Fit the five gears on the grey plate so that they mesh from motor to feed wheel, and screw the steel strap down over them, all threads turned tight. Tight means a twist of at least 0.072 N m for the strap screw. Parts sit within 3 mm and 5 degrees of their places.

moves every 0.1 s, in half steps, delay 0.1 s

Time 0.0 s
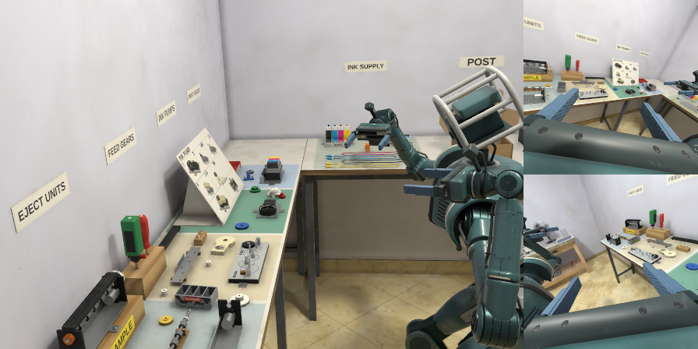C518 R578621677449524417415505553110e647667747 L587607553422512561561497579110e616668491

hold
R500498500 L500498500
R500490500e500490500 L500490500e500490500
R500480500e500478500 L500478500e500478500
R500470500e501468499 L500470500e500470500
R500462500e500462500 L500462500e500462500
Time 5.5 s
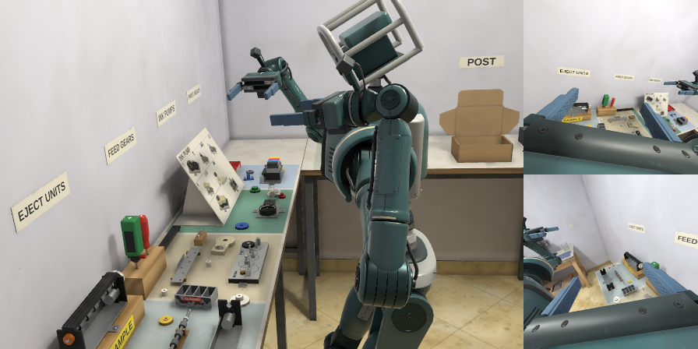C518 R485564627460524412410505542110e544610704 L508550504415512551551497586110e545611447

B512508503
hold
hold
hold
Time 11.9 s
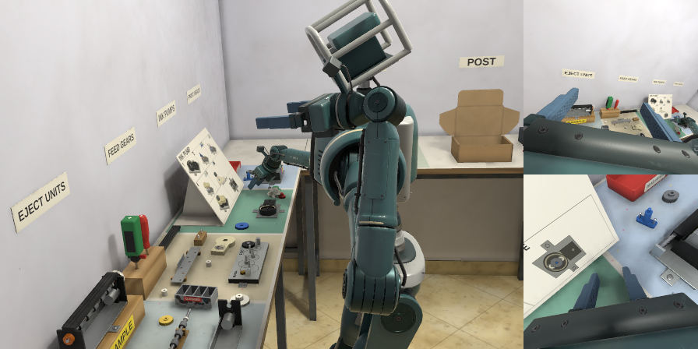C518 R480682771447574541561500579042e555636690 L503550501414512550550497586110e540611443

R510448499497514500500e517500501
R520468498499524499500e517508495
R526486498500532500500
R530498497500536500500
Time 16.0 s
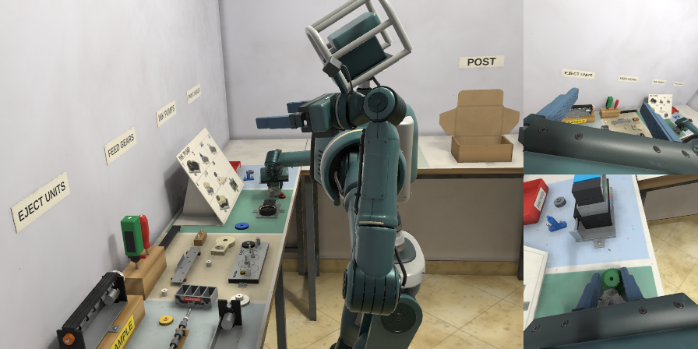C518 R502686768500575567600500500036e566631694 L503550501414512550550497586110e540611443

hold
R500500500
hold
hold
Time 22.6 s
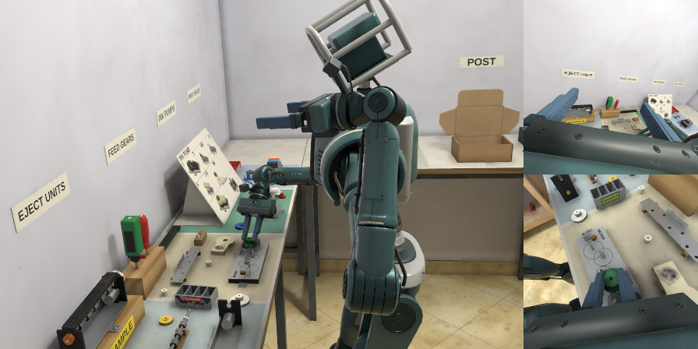C518 R480675621474575439408500539024e563644683 L503550501414512550550497586110e540611443

R500520500
R500526500
R501528501
R501526501
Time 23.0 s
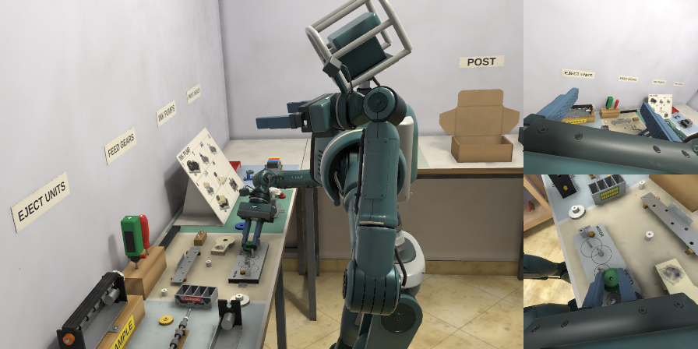C518 R480678621474575439408500539024e564645682 L503550501414512550550497586110e540611443

R501516501
hold
hold
R501504501500500500510
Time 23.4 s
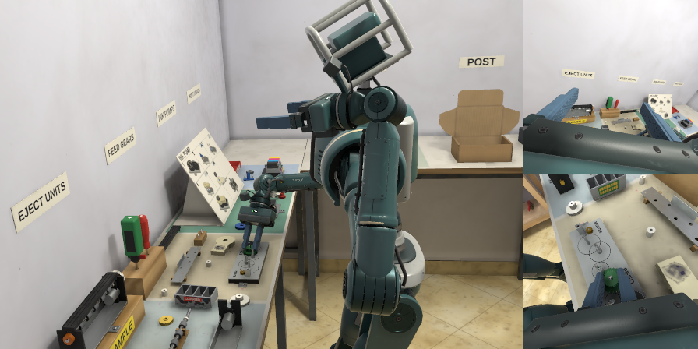C518 R480681621474574438408500539024e565646681 L503550501414512550550497586110e540611443

R501504501500500500508
hold
hold
hold
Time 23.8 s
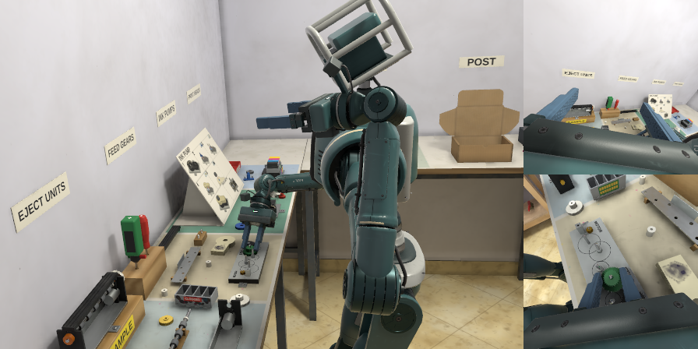C518 R480682621474574438408500539032e565646681 L503550501414512550550497586110e540611443

hold
R500478500
R500458506501502499500
R503454530500512500500
R512468557500522503503e549472520
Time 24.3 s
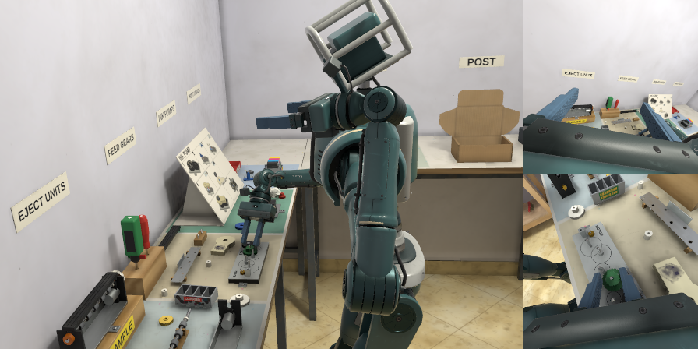C518 R480676622473575439409500541032e564644683 L503550501414512550550497587110e540611443

R518484579498530504500e573468517
R519494591498536504500e583466511
R519500594498538504500e582470501
R520500596500538503500e577476489
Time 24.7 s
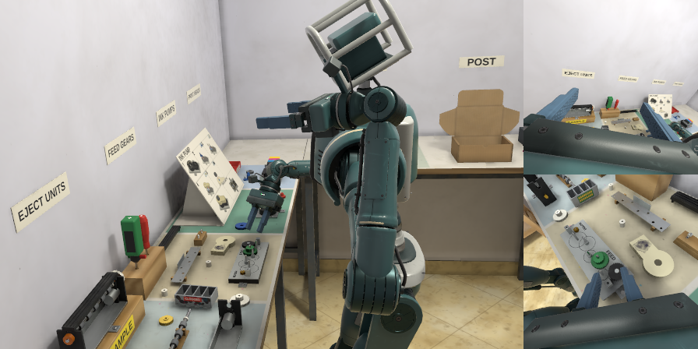C518 R484673642455573448423498564035e582636686 L503550501414512550550497586110e540611443

R521500594500538503500e570484479
R523500596500538503503e565490473
R521502597498538504500
R521500597498538504500
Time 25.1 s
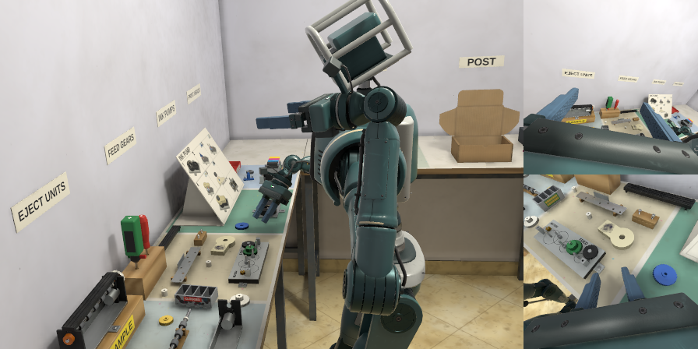C518 R488673659443572460440497580038e593634683 L503550501414512550550497586110e540611443

R521500597500538503500
R521500597500538503503
R523500596500536503500
R524500597498536504500
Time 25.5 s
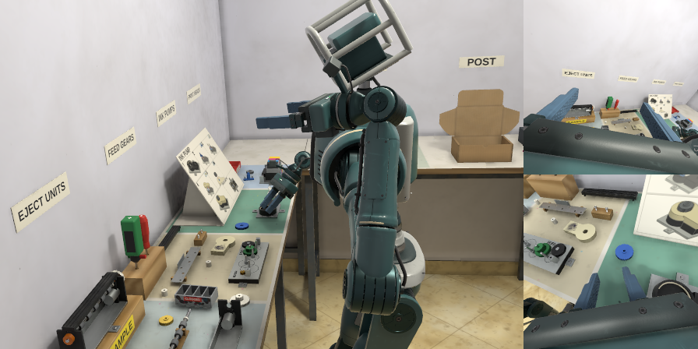C518 R493673680432570477465497593041e603633676 L503550501414512550550497586110e540611443

R524500600498538504500
R524502597500538503503
R526500596500538503500
R526500596500538503500
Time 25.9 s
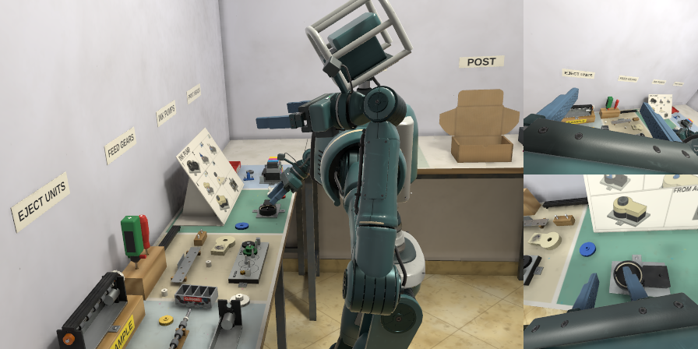C518 R498673701426568496492497600044e606634672 L503550501414512550550497586110e540611443

R524500597500538503500
R525500599498538504500
R527498597498538504500
R527498597500538503503
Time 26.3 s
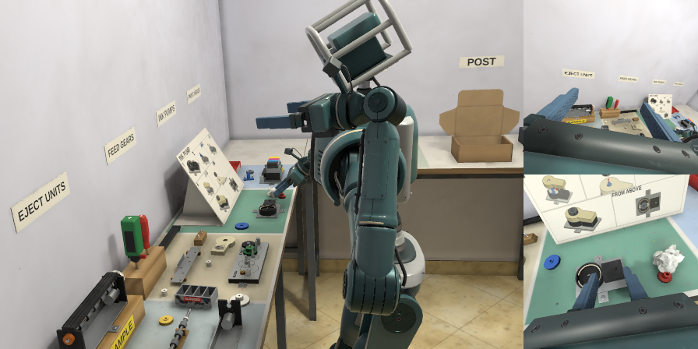C518 R504672725427565518523499597044e605636670 L503550501414512550550497586110e540611443

R527500595500536503500
R526500590500536503503
R521500573500530503500
R513498550500520500500
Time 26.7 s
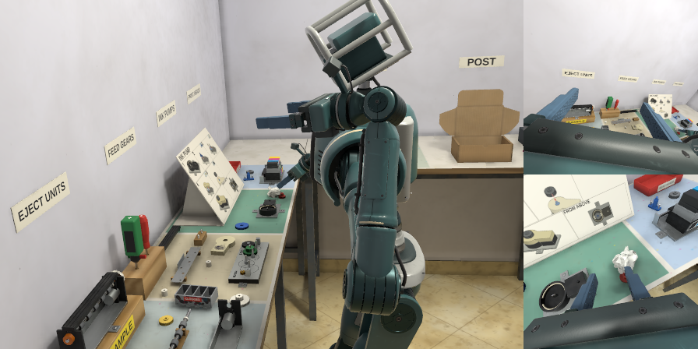C518 R509672742431564534545500590048e602638672 L503550501414512550550497586110e540611443

R507500526500510500500
hold
hold
hold
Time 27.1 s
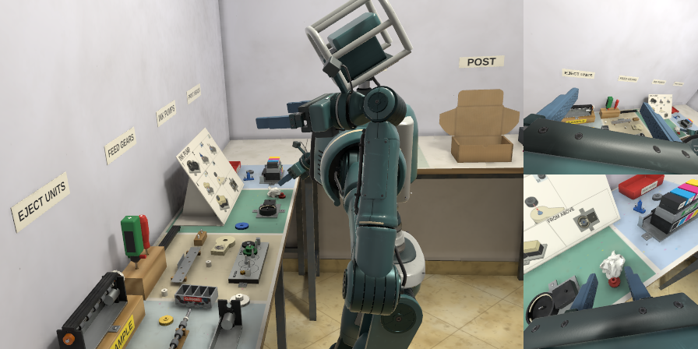C518 R510672747433564538550500586048e600639673 L503550501414512550550497586110e540611443

R501500499
hold
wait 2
R499522499500500500486
R500544497501498499476
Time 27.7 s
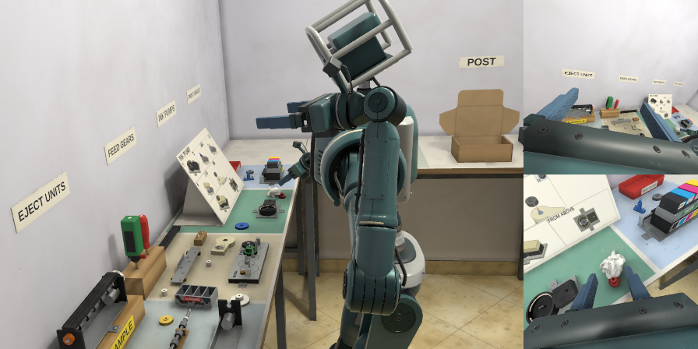C518 R510672747433564538550500587048e600639673 L503550501414512550550497586110e540611443

R497552500
R491546502500500500486
R486532508
R484522509
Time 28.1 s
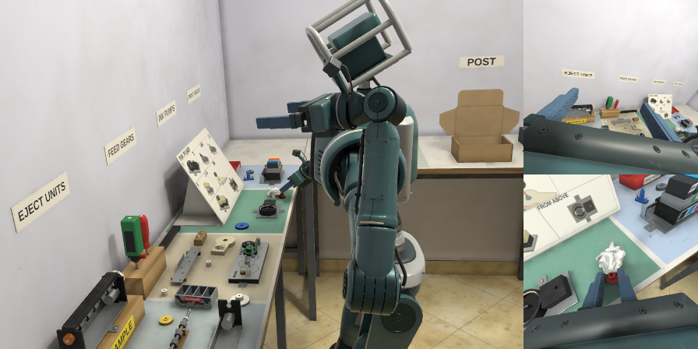C518 R510682747433564538550500587023e598641672 L503550501414512550550497586110e540611443

R488510508
hold
hold
hold
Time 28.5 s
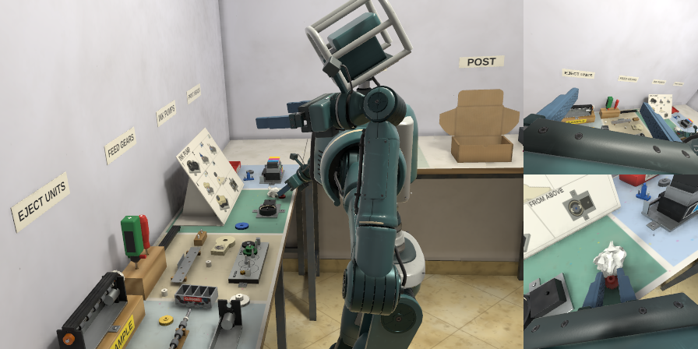C518 R507685749433564538550500587023e595642673 L503550501414512550550497586110e540611443

R500500500500500500477
hold
hold
hold
hold
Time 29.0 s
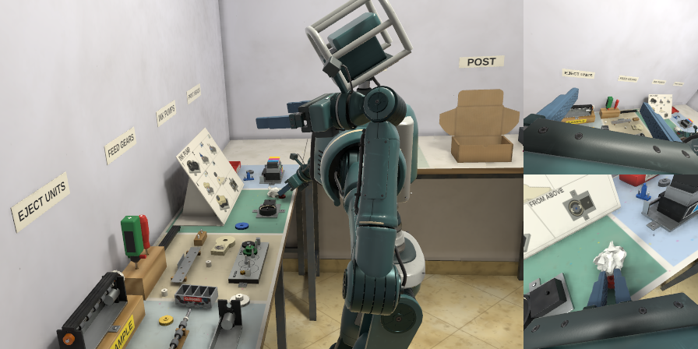C518 R507685749433564538550500587013e595642673 L503550501414512550550497586110e540611443

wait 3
R510498493
R520494487
R519476488
R508456488500498500500
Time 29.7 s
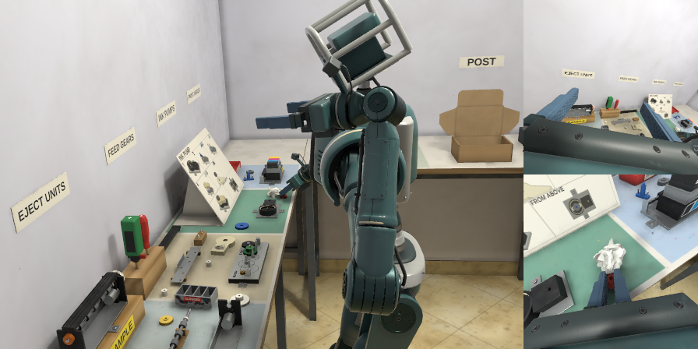C518 R509684747433564538550500587013e597642672 L503550501414512550550497586110e540611443

R494452467500488500500
R484458441500478500500
R477472413500470500500
R472486395500464500500
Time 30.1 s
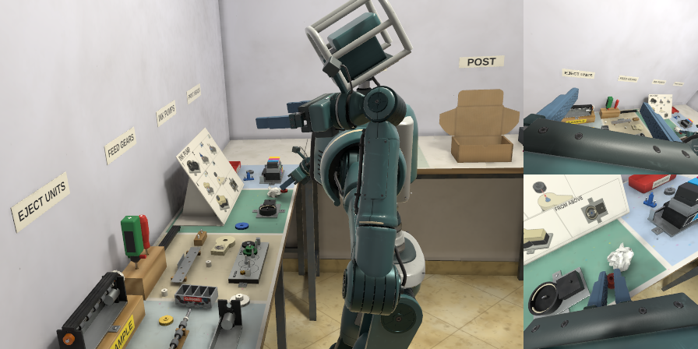C518 R509675740431564533543500590013e602638671 L503550501414512550550497587110e540611443

R471494388500460500500
R471496388500460500500
R472496387497460500500
R472496384497460500500
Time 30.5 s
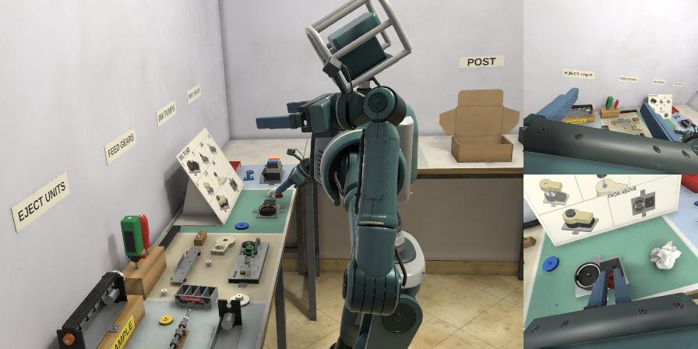C518 R503673717425564514517499599013e607636668 L503550501414512550550497587110e540611443

R474496386500460500500
R474496388500460500500
R474494388500460500500
R474494386500460500500
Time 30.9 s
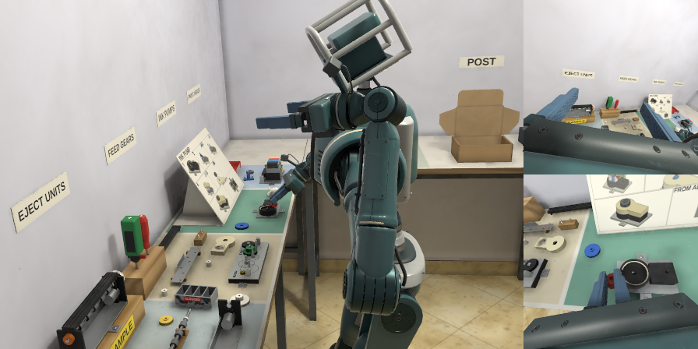C518 R497672690425565488484499599013e608634669 L503550501414512550550497587110e540611443

R475496387499460501500
R475496387499460501500
R476494389500460500500
R478494387500460500500
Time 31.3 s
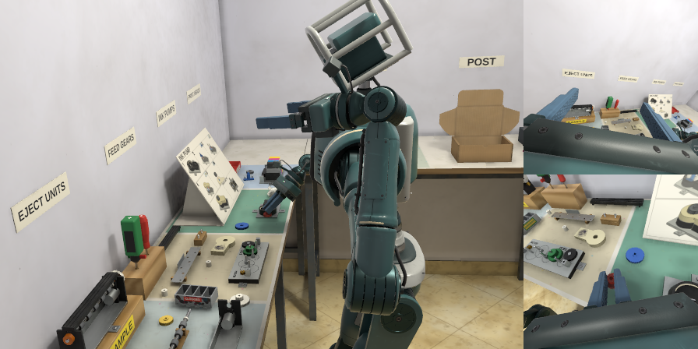C518 R492671668430564469460499591013e605635672 L503550501414512550550497587110e540611443

R478494390499460499500e449514528
R478494390499460499500
R478494390500460500500
R482498400500464500500
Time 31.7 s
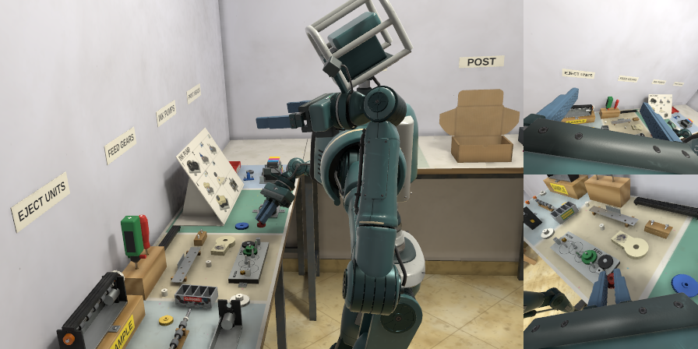C518 R487670641444565448432500573013e591638680 L503550501414512550550497587110e540611443

R486506429500474500500
R492514461499486501500
R498512486
hold
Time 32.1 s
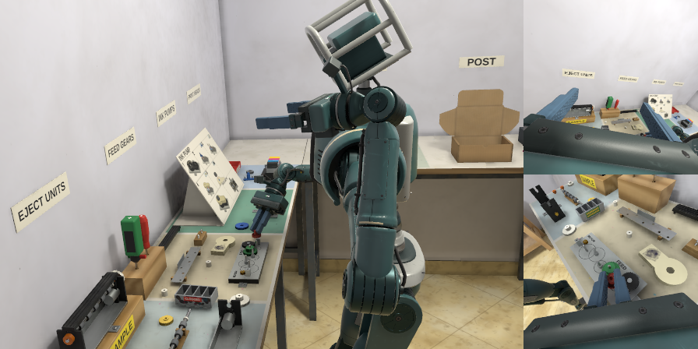C518 R485671629453564440421499561013e583641681 L503550501414512550550497587110e540611443

hold
hold
R500500500
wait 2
R497506500
R496512501
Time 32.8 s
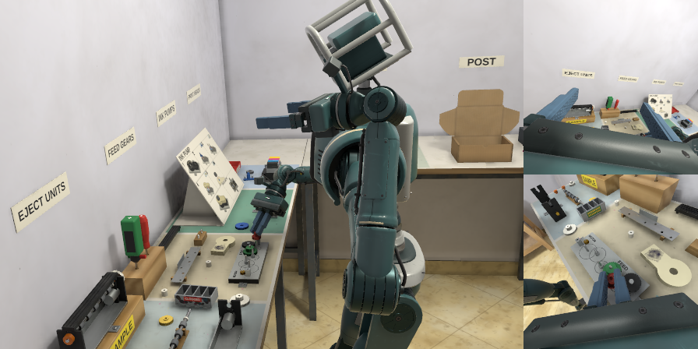C518 R485672628453564439421499561013e583642680 L503550501414512550550497586110e540611443

R496512501
R500510500
R500510500
R500514500
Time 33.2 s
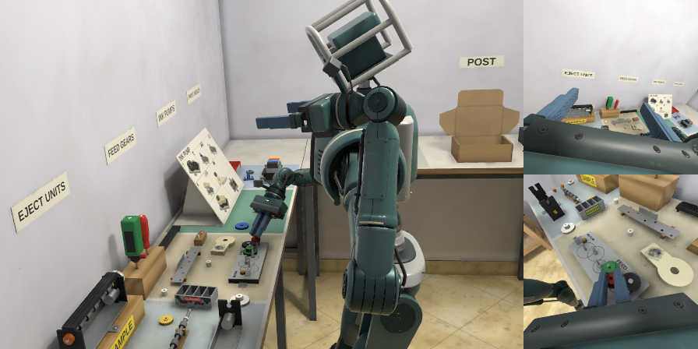C518 R485674628453564439421499561013e583642680 L503550501414512550550497586110e540611443

R500524500
R500536500
R499534499
R500524500
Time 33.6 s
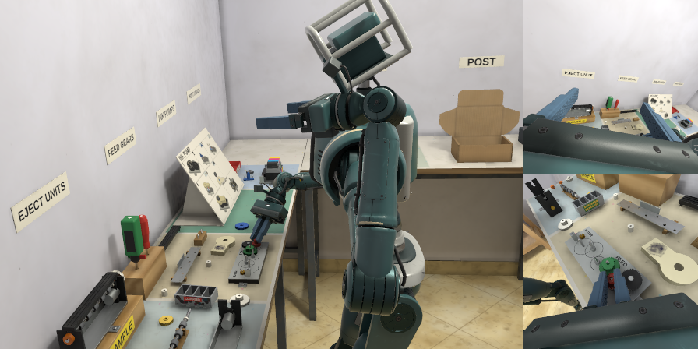C518 R484679628453564439421500561013e584643679 L503550501414512550550497586110e540612443

hold
R500504500
R500502500501500499500
hold
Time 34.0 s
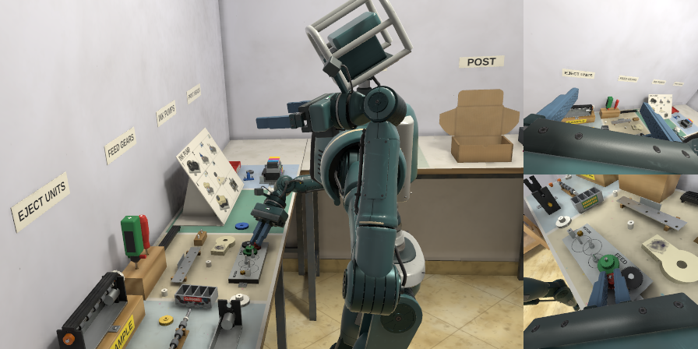C518 R484681628453564440421499561012e584643678 L503550501414512550550497586110e540611443

hold
R500502500500500500510
R500502500500500500509
hold
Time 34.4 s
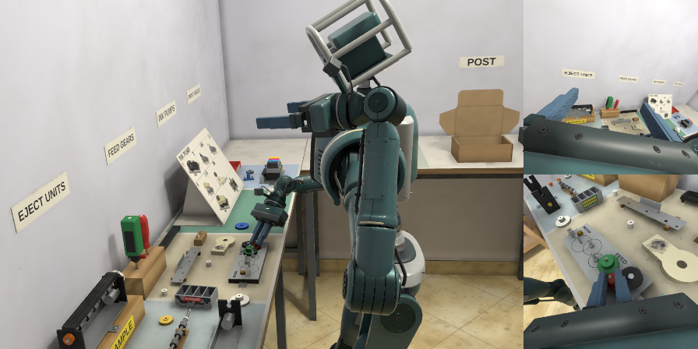C518 R484681628453564440421499561021e584644678 L503550501414512550550497586110e540611443

hold
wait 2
R500478500
R500458494500498500503
R496458469501492499500
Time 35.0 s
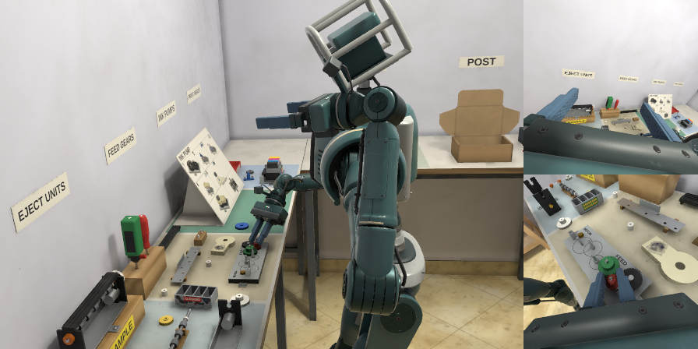C518 R484678628453564440421499561022e584643678 L503550501414512550550497586110e540611443

R489470437503486497504
R485482410506482497500e434538479
R486494399506480497505e427546464
R485498395506478497500e420544457
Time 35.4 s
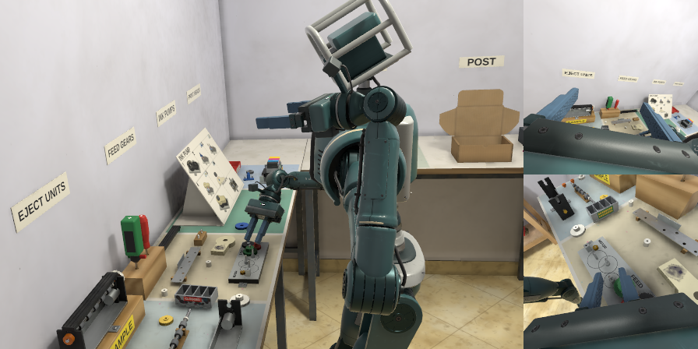C518 R482672611462567437414499551033e570649676 L503550501414512550550498587110e540611443

R485500397506476497504e417538451
R485498395506476497500e416534444
R485500395504476496504e416528438
R485498395504478496500e418522434
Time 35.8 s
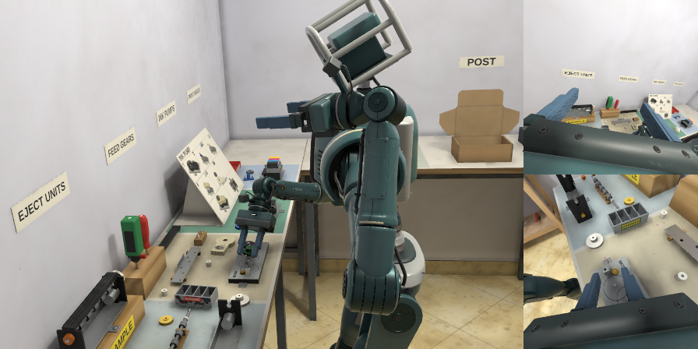C518 R479672591473570434407499537041e557655667 L503550501414512550550497587110e540611443

R485498395506478497505e419516430
R486500399506478497500e425508430
R487500403504478499500e432500432
R490498425504482499500e447496445
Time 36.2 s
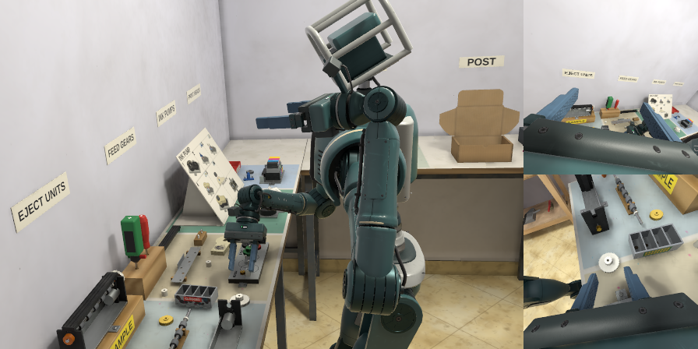C518 R476673569486574434402500521046e540659653 L503550501414512550550497587110e540611443

R494498449501488499500
R497500476
R499500493500498500500
R500500500
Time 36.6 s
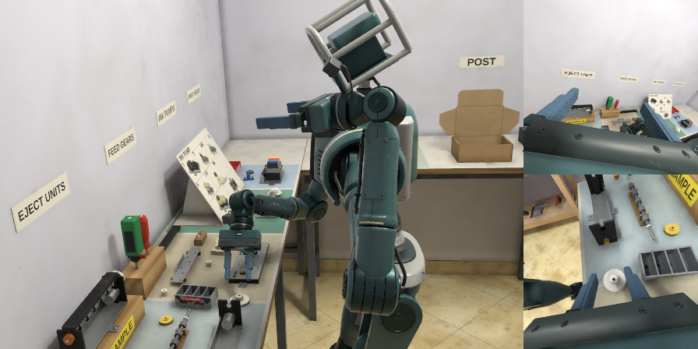C518 R475672560491574434401500514046e531658644 L503550501414512550550497587110e540611443

hold
hold
R500520494500502500493
R499540490500502500489
R499548490
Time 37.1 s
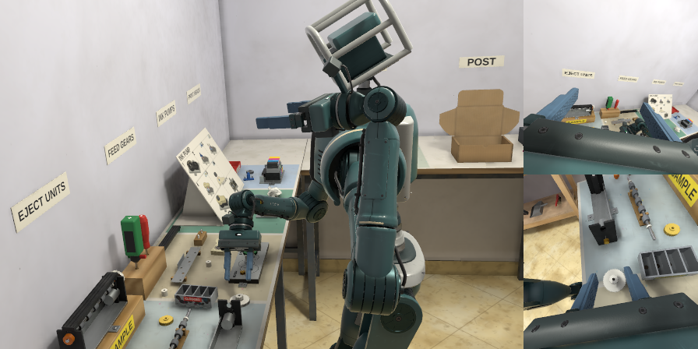C518 R475674559491575434401500514046e532658644 L503550501414512550550497586110e540611443

R499542493499500501496
R500536497
R500530500
R500520500
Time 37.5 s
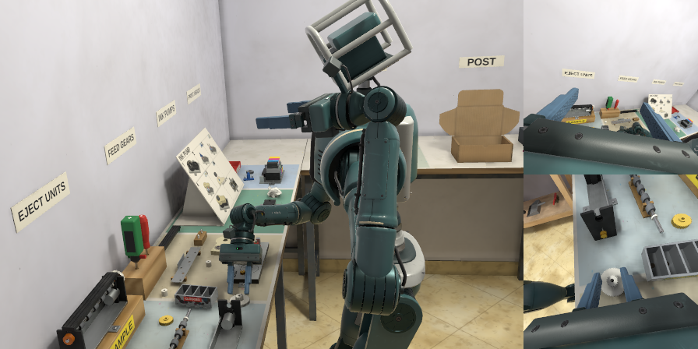C518 R475683558490574434401500514034e534659643 L503550501414512550550497586110e540611443

R500506500
hold
hold
hold
R500500500500500500466
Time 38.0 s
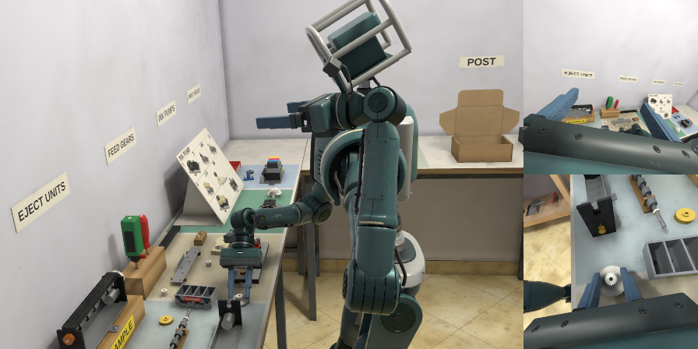C518 R475685558490574434401500514034e535659643 L503550501414512550550497586110e540611443

hold
hold
hold
hold
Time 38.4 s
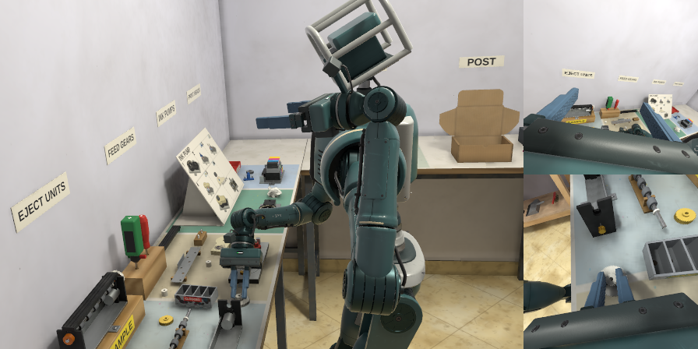C518 R475685558490574434401500514018e535659643 L503550501414512550550497586110e540611443

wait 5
R500480500e497500494
R500460503e492498497
R502448520500504500500e495498513
R505450544500508500500e506496530
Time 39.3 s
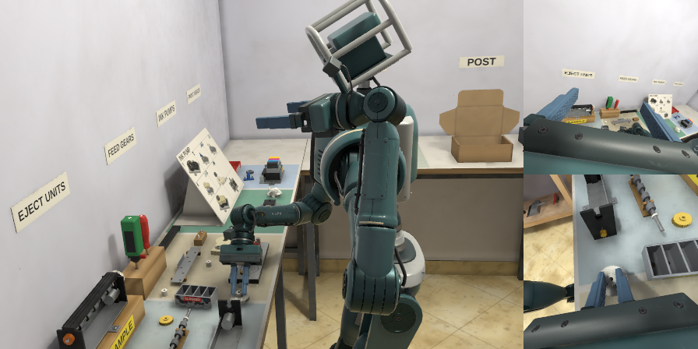C518 R475681558490574434401500514018e534659643 L503550501414512550550497586110e540611443

R510462570499514499500e528498548
R512476590499518499500e543496561
R514484598500518500500e551494567
R513484597500518500500e552488566
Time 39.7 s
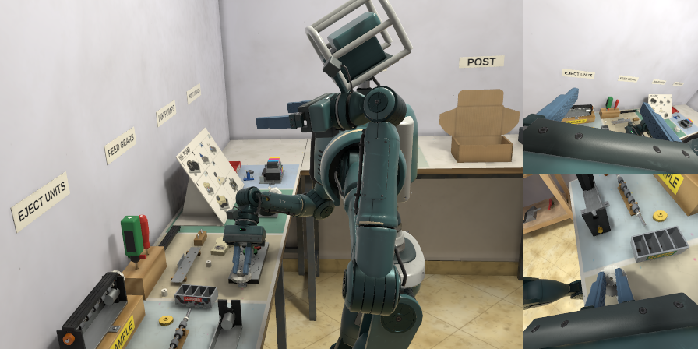C518 R476673572484574435403500524018e539659652 L503550501414512550550497586110e540611443

R513486594501518499500e551484562
R512488587501518499500e550482555
R507502558500512500500
R504514529
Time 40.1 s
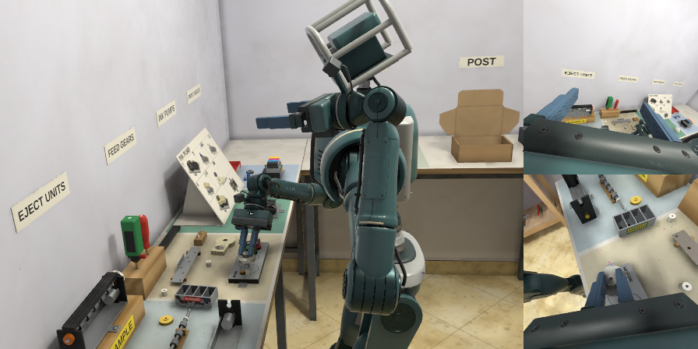C518 R479670592476574438407500536018e550656665 L503550501414512550550497586110e540611443

R501514510
hold
hold
hold
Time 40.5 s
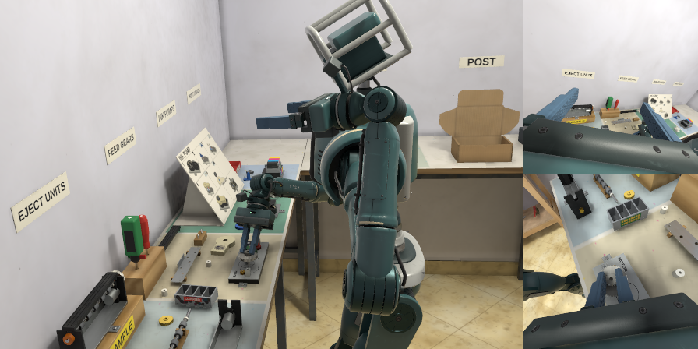C518 R480672595475574438408500538018e554655668 L503550501414512550550497586110e540611443

hold
R500506500
R501512501
R501514501
R500512500
R500510500
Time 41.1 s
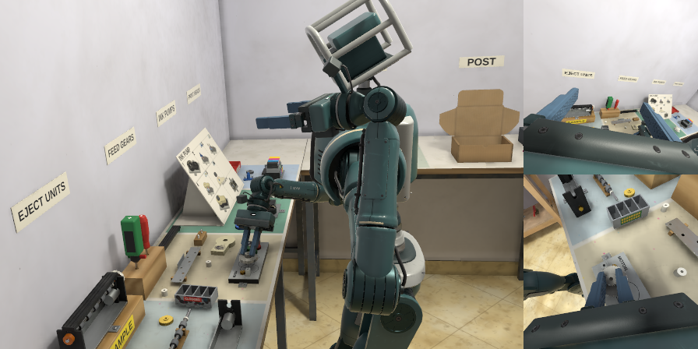C518 R480674596475574438408500538018e555655668 L503550501414512550550497586110e540611443

R500512500
R500520500
R500524500
R500526500
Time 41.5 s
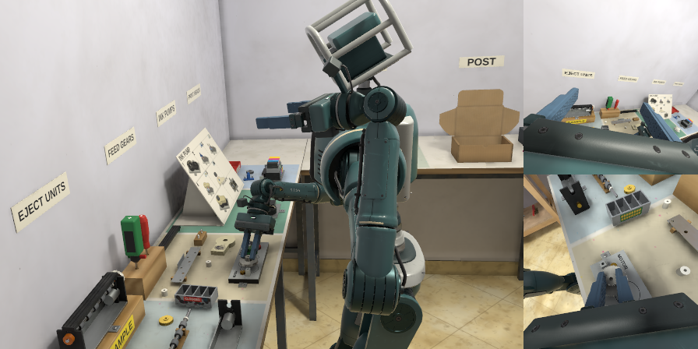C518 R480677596475574438408501538018e556655668 L503550501414512550550497586110e540611443

R500524500
R500514500
hold
R500502500
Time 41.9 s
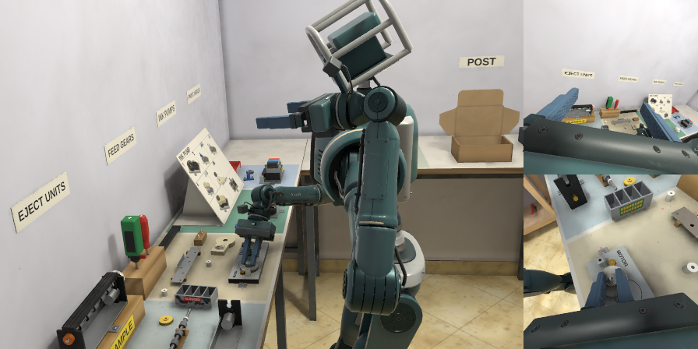C518 R480681596475574438408500538018e557655667 L503550501414512550550497586110e540611443

hold
R500502500500500500510
R500502500501500499508
hold
hold
